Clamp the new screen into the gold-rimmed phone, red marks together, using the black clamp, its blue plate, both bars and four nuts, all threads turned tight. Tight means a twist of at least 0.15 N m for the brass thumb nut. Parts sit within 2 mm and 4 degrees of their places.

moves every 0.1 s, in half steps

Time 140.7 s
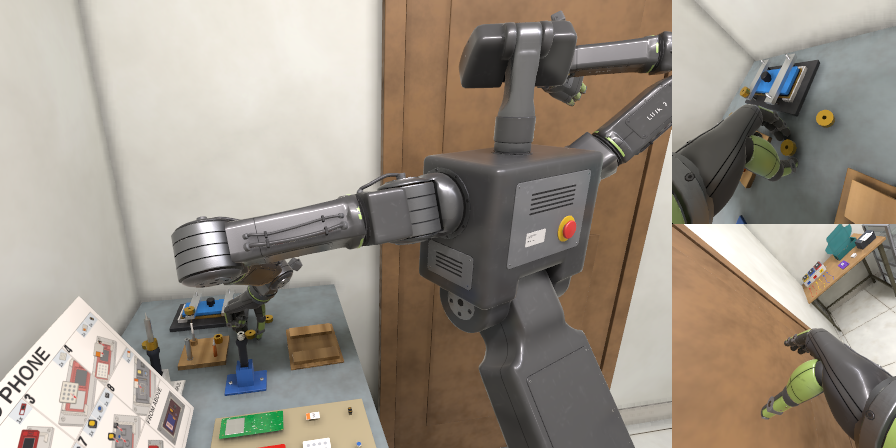C518 R637500517508515599597520489096t515488623i521606624m504606625r487607622l472604602e677491452 L443641463499600500585501448036t515479624i524428625m507428625r490460566l478461559e451556384

hold
hold
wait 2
L500496500501498498500
Lt500494500i500505500m500506500
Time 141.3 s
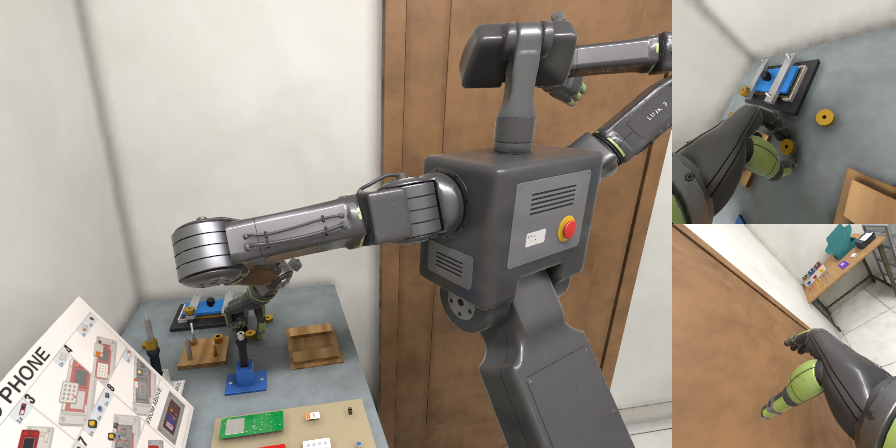C518 R637500517508515599597520489096t515488623i521606624m504606625r487607622l472604602e677491452 L443641463500600500586500448035t515479624i524428625m507428625r490460566l478461559e451556384

Lt500488500i500511500m500512500
Lt500497500i500503500m500502500
Lt500494499i500502500m500503499r500500499l500500499
Lt500490497i499503499m499504498r500500497l500500497
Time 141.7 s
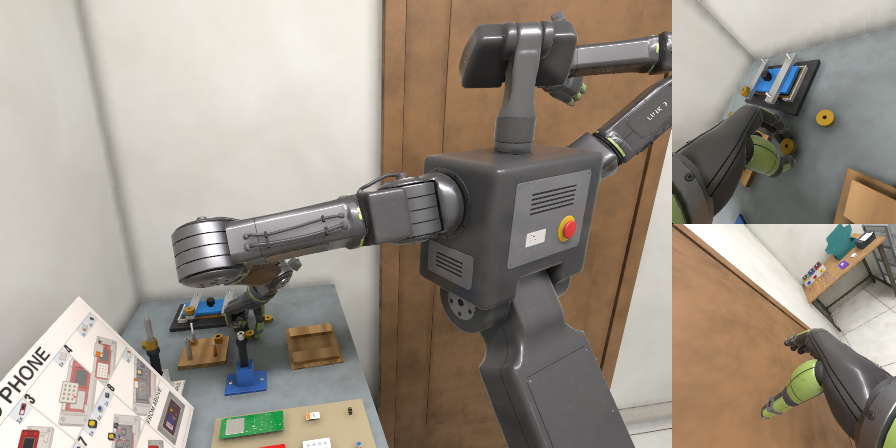C518 R637500517508515599597520489096t515488623i521606624m504606625r487607622l472604602e677491452 L443641463500600500586500448021t515471624i524434625m507435625r490460565l478461559e451556384

Lt501485496i499507498m499508497l501500497
L500494500r500500497
L500478500t501489497i499507498r500500497l501499498
L498458504500494500500l500500498
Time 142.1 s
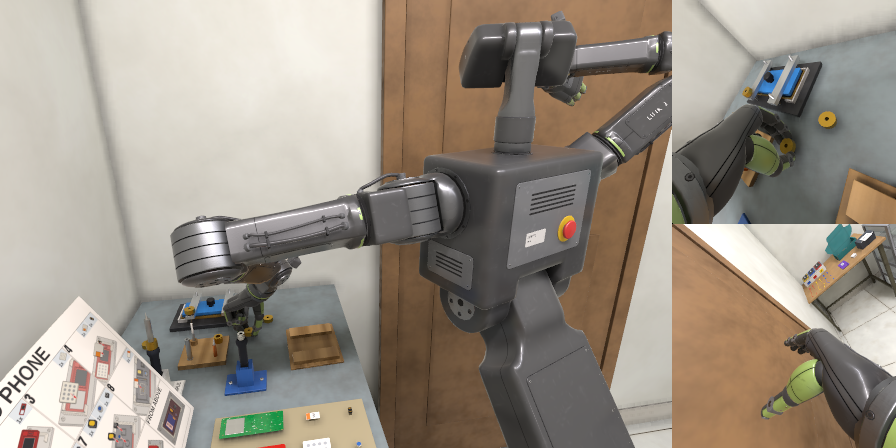C518 R637500517508515599597519489096t515488623i521606624m504606625r487607622l472604602e677491452 L443638463500600500586500449018t515469624i524435625m506436625r490460561l479460555e451555383

L490444513498472499500t501488497r500500497l500500498
L479440521498448499500l500500498
L474448528500436500500r500499497l500499498
L469462529500432500500e486498573
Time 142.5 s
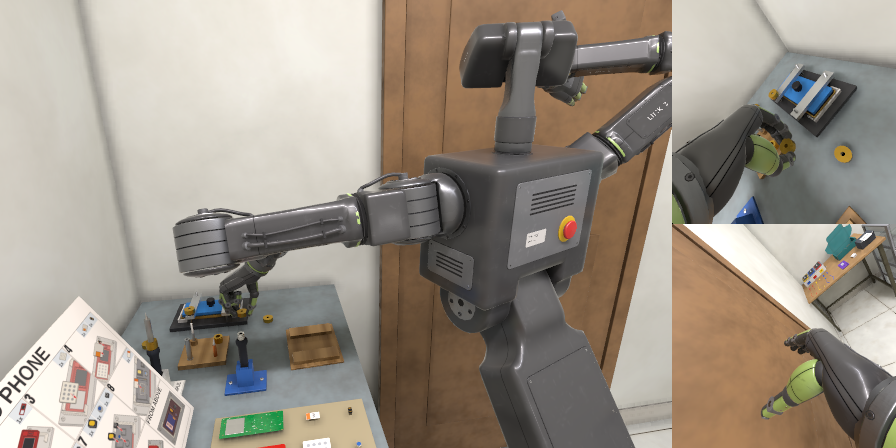C518 R637500517508515599597520489096t515488623i521606624m504606625r487607622l472604602e677491452 L439628466500600500598500479018t515469624i523436625m506436625r490460559l479460553e450554389

L466472530497432501500
L465476532497434501500r499499499l500499498
L464482534500436500500
L462486535500440500500
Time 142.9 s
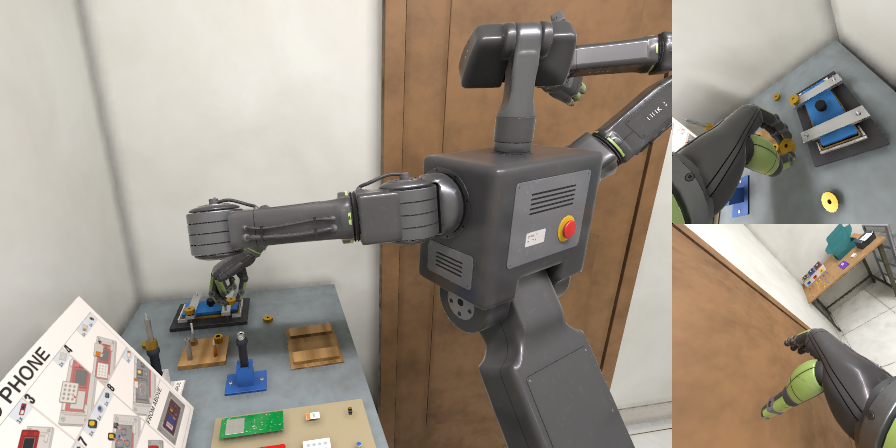C518 R637500517508515599597519489096t515488623i521606624m504606625r487607622l472604602e677491452 L430623474501600500594499534018t515469624i523436625m506436625r490458557l478458551e448555407

L465498532499452502500r500499499
L469510528499466502500
L482516516500484500500
L496516505500496500500
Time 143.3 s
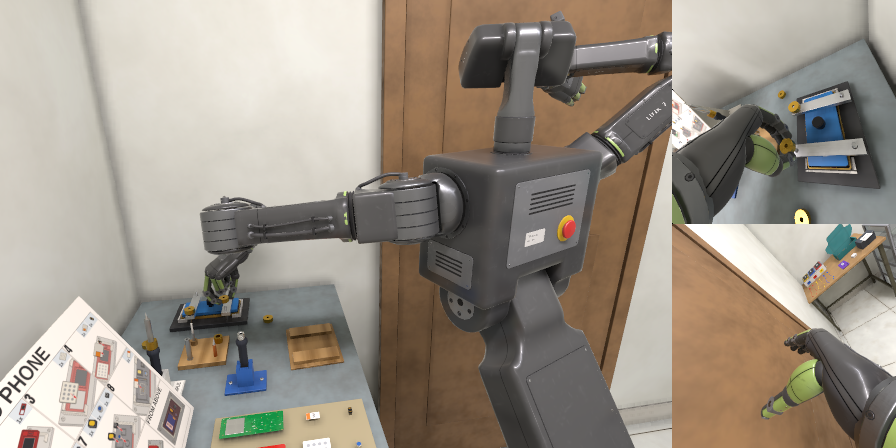C518 R637500517508515599597519489096t515488623i521606624m504606625r487607622l472604602e677491452 L424625479501600499585499553018t515469624i523436625m506436625r490458556l478458551e449558419

L501508498
hold
hold
L502498501
hold
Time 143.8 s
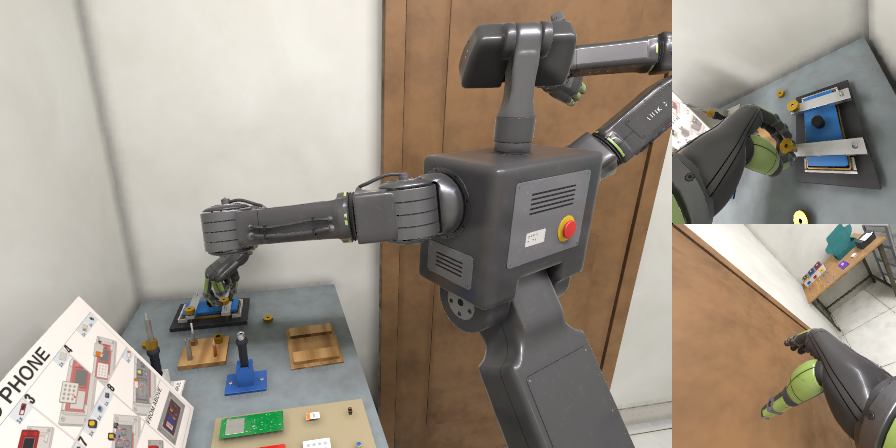C518 R637500517508515599597519489096t515488623i521606624m504606625r487607622l472604602e677491452 L424626479501600499585500553018t515469624i523436625m506436625r490458556l478458551e450559419

hold
hold
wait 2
L502496496
hold
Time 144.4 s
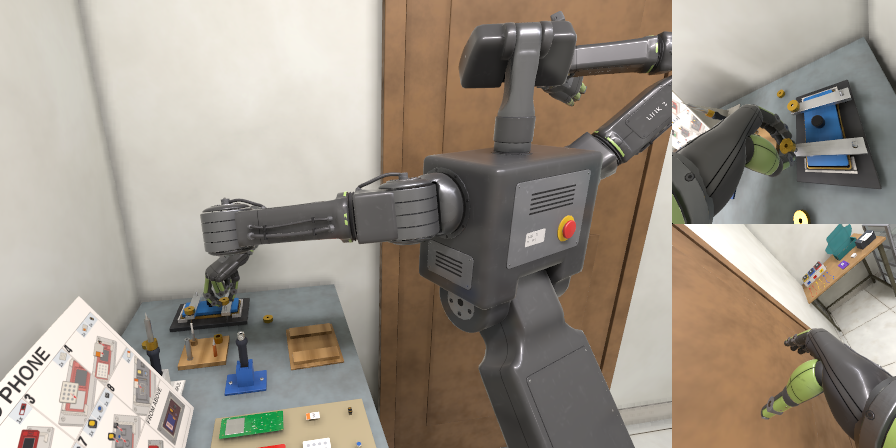C518 R637500517508515599597519489096t515488623i521606624m504606625r487607622l472604602e677491452 L424626479501600499585500553018t515469624i523436625m506436625r490458556l478458551e450559419

hold
L502498501
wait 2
L502498501
L504500502501500503500
L504508502
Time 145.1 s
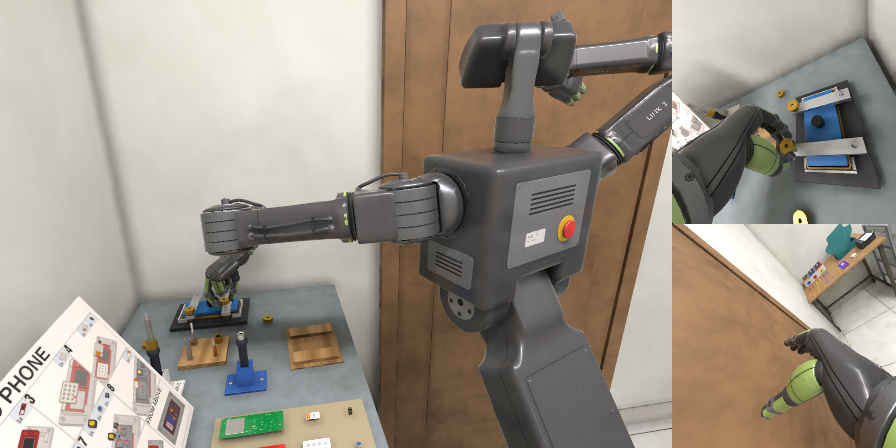C518 R637500517508515599597519489096t515488623i521606624m504606625r487607622l472604602e677491452 L424626479501600499585500553018t515469624i523436625m506436625r490458556l478458551e450559419

L502514501
L500514500
L500512500
L502506501
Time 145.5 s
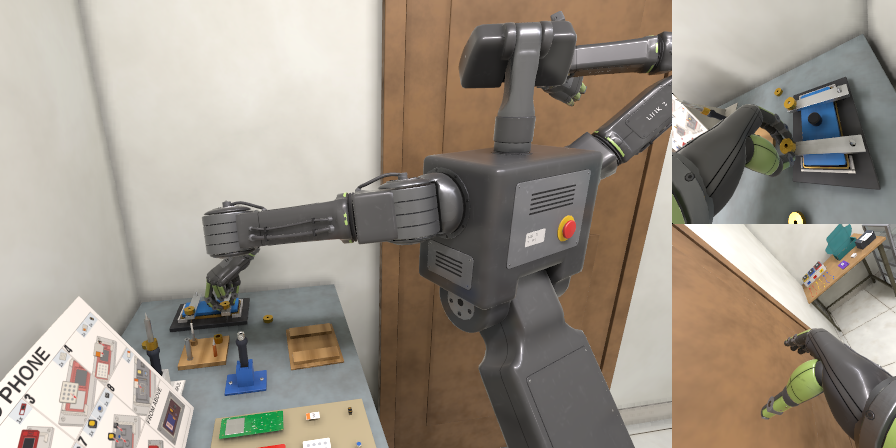C518 R637500517508515599597519489096t515488623i521606624m504606625r487607622l472604602e677491452 L424629479500600500585500553018t515469624i523436625m506436625r490458556l478458551e450560419

Lt500488496m501506498r500499500
hold
hold
L502500501500522500500e496488485
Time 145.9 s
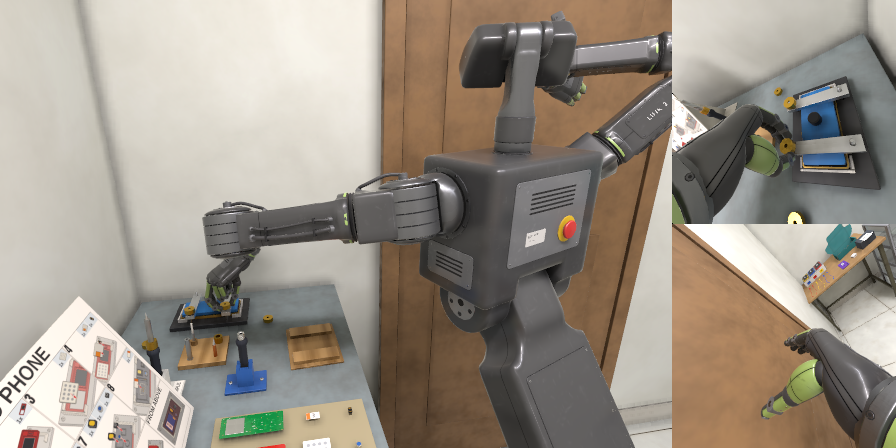C518 R637500517508515599597520489096t515488623i521606624m504606625r487607622l472604602e677491452 L424630479500600500585500553018t515469624i523436625m507436625r490457556l478458551e450560420

L501500498500548500500
L501500498501576498500
L501500498500596500500
L501500498500606500500
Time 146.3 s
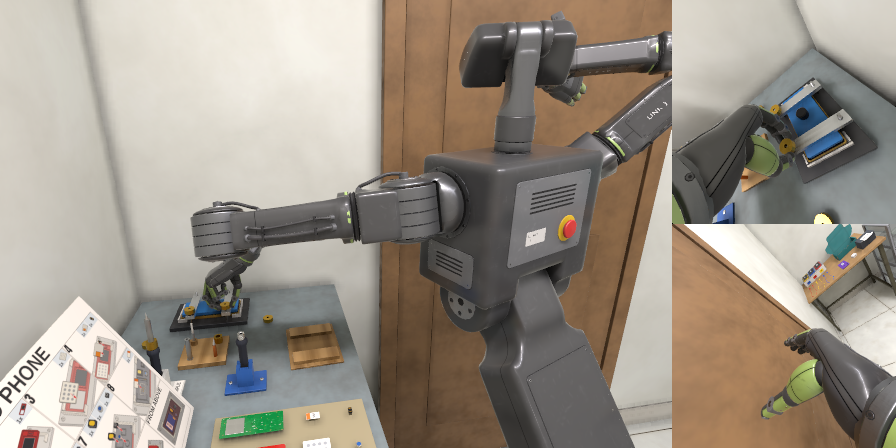C518 R637500517508515599597520489096t515488623i521606624m504606625r487607622l472604602e677491452 L425630479500600500600500504018t514470624i523436625m507436625r490457556l478458551e448557407

L500500500500608500500
L500502500500606500500e505480427
L500502500500602500500
L500500500500584500500t502487497i499505499
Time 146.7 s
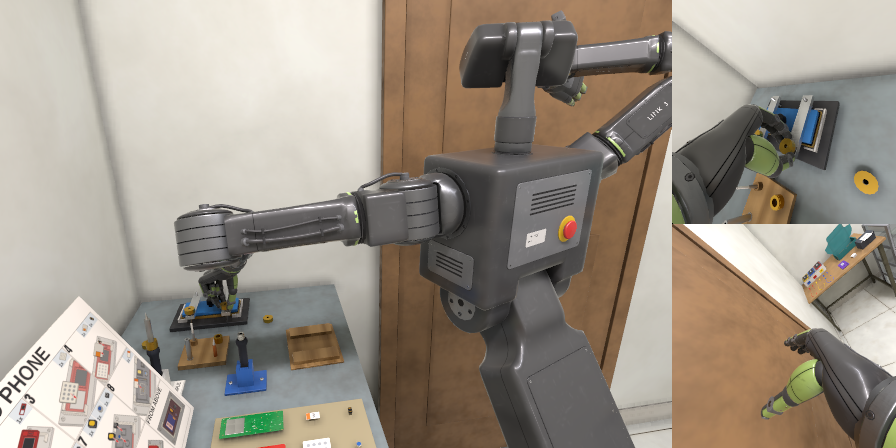C518 R637500517508515599597520489096t515488623i521606624m504606625r487607622l472604602e677491452 L425630479499600499573500432018t514470624i523436625m507436625r490457556l478458551e449553391

L500500500501566498500
L500502500501556498500e500490496
L500502500500552500500
L500502500500552500500
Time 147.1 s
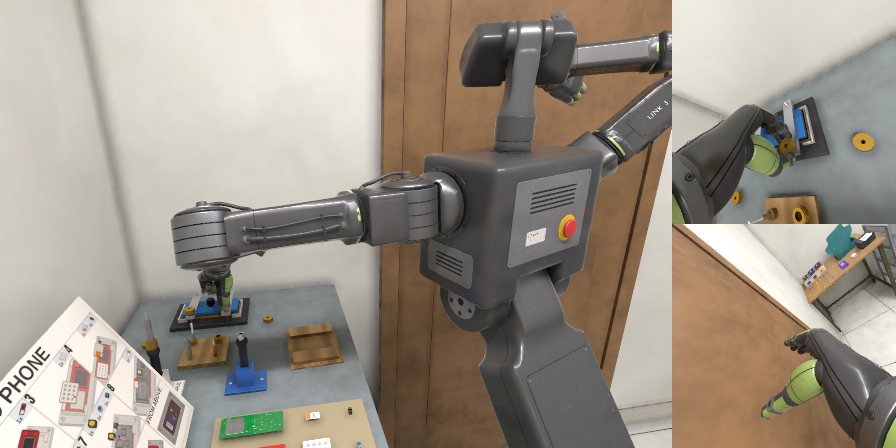C518 R637499517508515599597519489096t515488623i521606624m504606625r487607622l472604602e677490452 L424630478499600500536501407018t515469624i523436625m507436625r490457556l478458551e450551388

L499502502500552500500
L499502502500552500500
L501502503498552499500e499522515
L501502503498562499500e500538524
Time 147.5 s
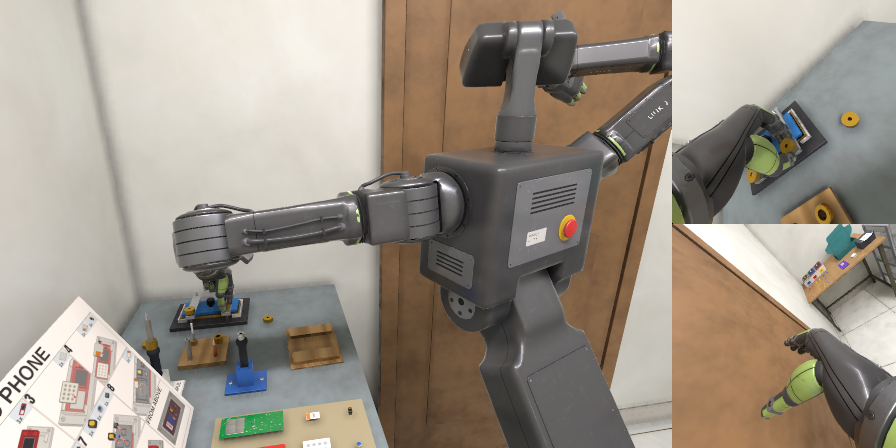C518 R637500517508515599597520489096t515488623i521606624m504606625r487607622l472604602e677490452 L424630478499600501503501400019t516470624i523436625m507436625r490457556l478458551e449554391

L501502503500574500500
L502502501500584500500
L503502504498596499500
L503502504498598499500
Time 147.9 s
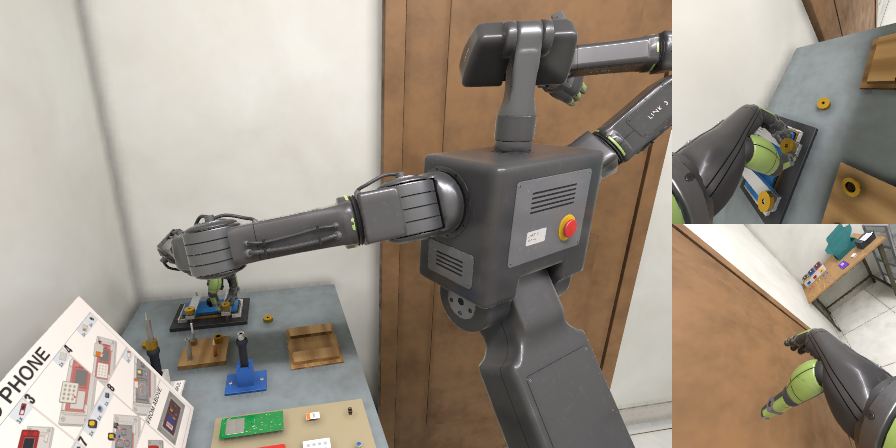C518 R637500517508515599597520489096t515488623i521606624m504606625r487607622l472604602e678490452 L424630478498600501450500414018t516469624i523435625m507436625r490457556l478458551e449561403

L504500502499582497500
L504500502498550499500t500492498i499504499m499503499
L504500502498502499500t500498500i500501500m500501500
L504500500498458499500t500502500i500498500m500498500
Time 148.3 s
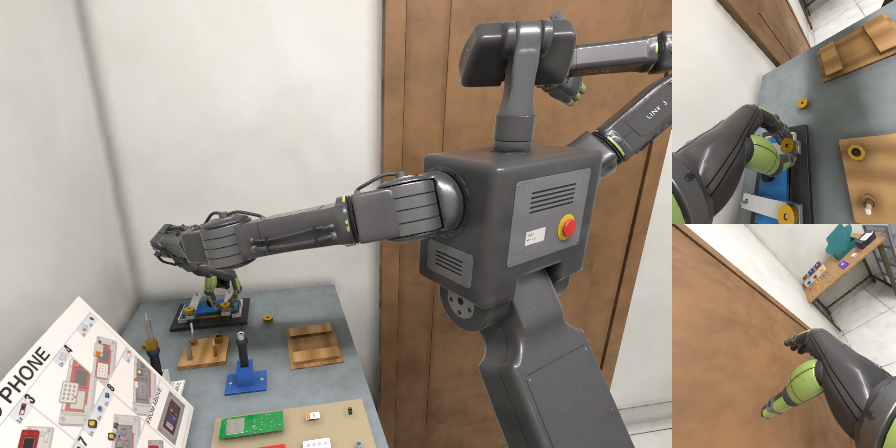C518 R637500517508515599597519489096t515488623i521606624m504606625r487607622l472604602e677490452 L424630479499600502417500444019t517470624i523435625m506436625r490457556l478458551e450564415

L503500499498424499500t499503500i500496500m501496500
L503500499498406499500t500504500i500495500m500495500
L503496499500408500500i500497500m500496500e500470411
L504494500502416501500t500503500r500502503l500501503
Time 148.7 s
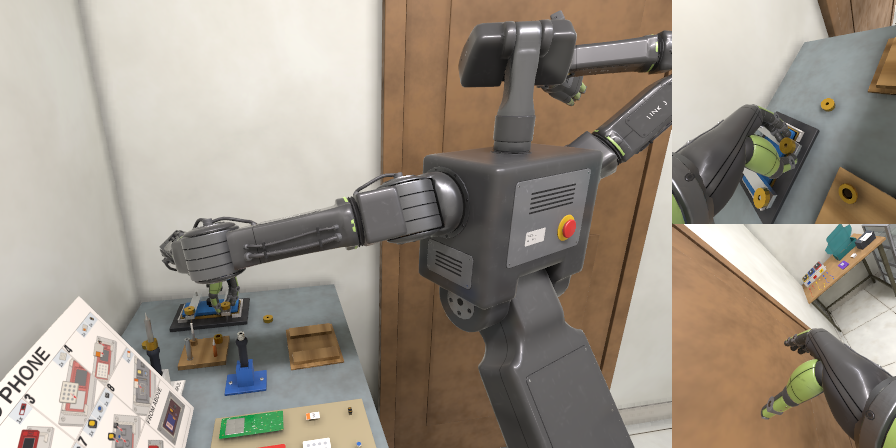C518 R636500517508515599597519489096t515488623i521606624m504606625r487607622l472604602e677491452 L424631479499600500465500406029t516475625i523430625m507431625r490457556l478458551e449560396

L504496500502424501500r500501503
L502496501502436501500t499501500m500499500r500502507l501502506
L502498501500444500500t499501500l500501504
L502498501501444498500r500500503l500500503e501484487
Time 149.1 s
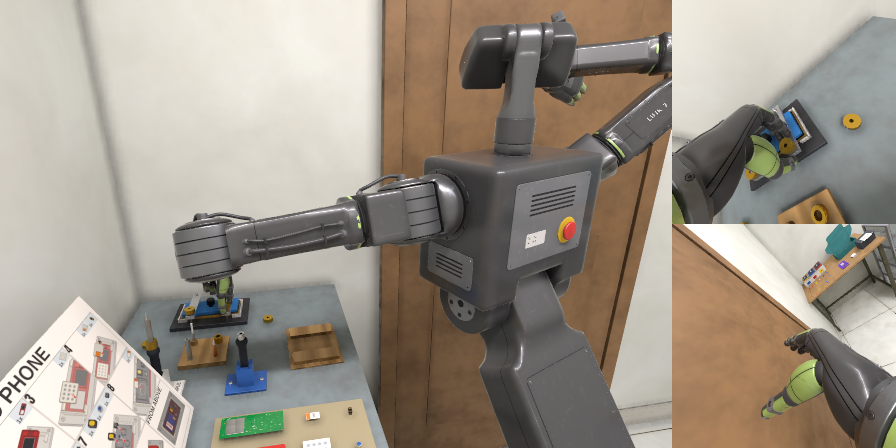C518 R637499517508515599597520489096t515488623i521606624m504606625r487607622l472604602e677491452 L424630478498600500514500401031t515476625i523430625m507430625r490459563l478461556e450556388

L503498504501442498500r500500502l500500502
L501496503500442500500r500500502l501501502e503506495
L502498501500440500500l501500501
L500498500500438500500l501500501e502526505
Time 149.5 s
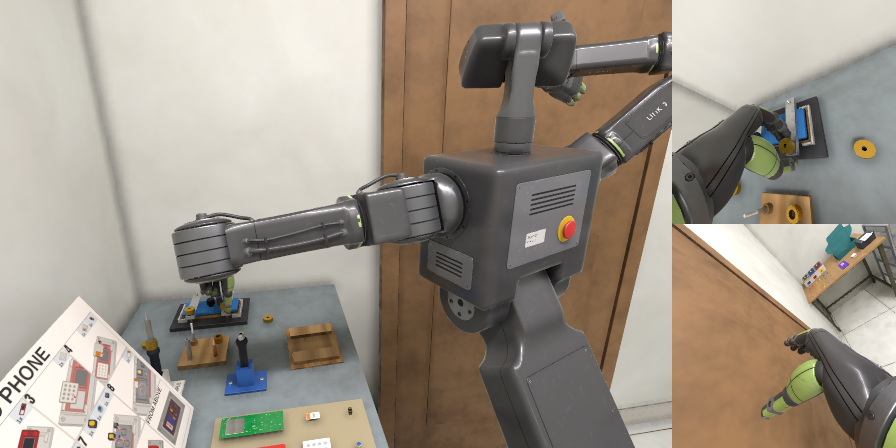C518 R637500517508515599597519489096t515488623i521606624m504606625r487607622l472604602e677491452 L425630478500600500554500416031t515477625i523430625m507430625r490459565l479461559e450556387

L501498503499422502500l500500501
L499500502499406502500
L498496504502398501500
L501496503500394500500t500499500
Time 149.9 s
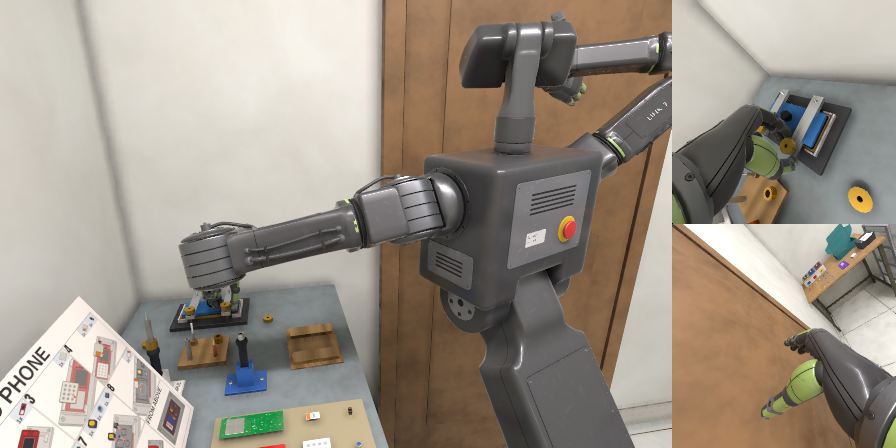C518 R637500517508515599597519489096t515488623i521606624m504606625r487607622l472604602e677491452 L424630479500600500594500466031t515477625i523430625m507430625r490459566l478461560e450563395

L501498503498392499500t500494499i500502500m499502500l500500499
L504498502498394499500t500496500i500503500m499503500l501500500
L504498502497412501500t500495500i500504500m500509500
L504498502497438501500i500505500m500504500
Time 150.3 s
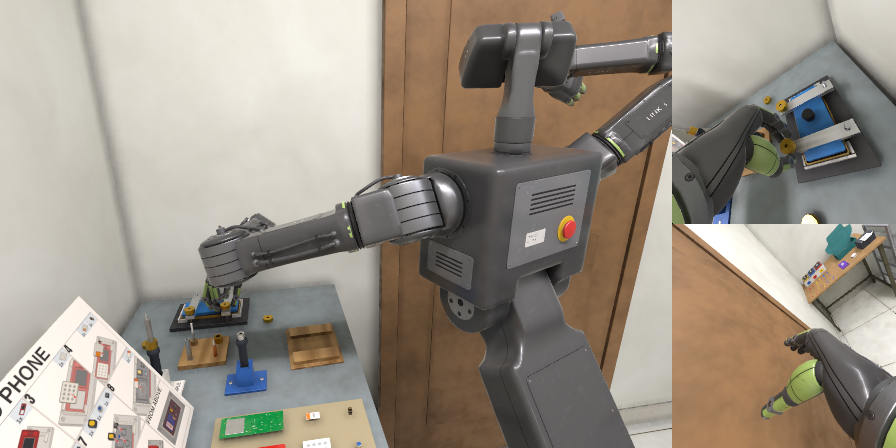C518 R637500517508515599597519489096t515488623i521606624m504606625r487607622l472604602e677491452 L424630479500600500592500539023t515472624i523433625m506434625r490459566l479461559e451570413

L502498501498484499500t500496500i500505500m500504500
L503498499498532499500t500500499i501500500m500501500e493486477
L501498498500570500500t501495499i500502499m500504499
L501498498500594500500t501490497i499505498m500506498r500500497l500500498
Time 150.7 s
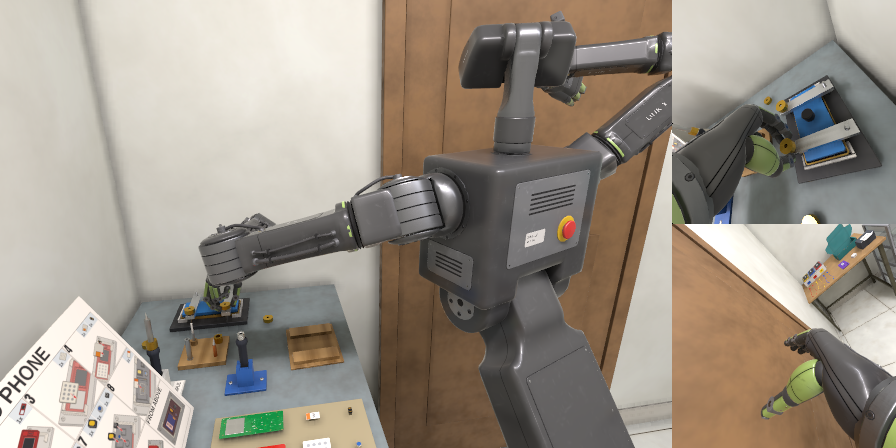C518 R637500517508515599597519489096t515488623i521606624m504606625r487607622l472604602e677491452 L424630479500600500597500524021t515471624i524435625m506435626r490459566l479461559e450568410

L501498498500604500500t501487496i499506498m500507497
L501498498500606500500t500487496r500500497l501500497
L500498500501606498500r500500497
L500498500501604498500t499488497l501500497e504462440
